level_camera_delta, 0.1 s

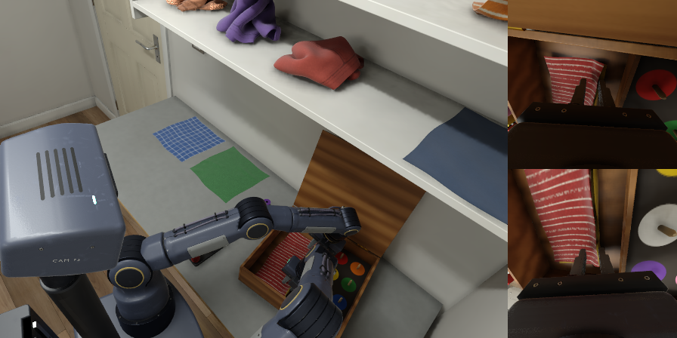R 218 999 487, -20 97 16, 78 26 -57, 23. L 318 998 624, -21 97 15, 79 26 -56, 23. Base. Camera 1835, 7 70 71, 99 -10 0

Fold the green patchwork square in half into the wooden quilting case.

R502500499499500500500 L501500499500500500500 B500500500
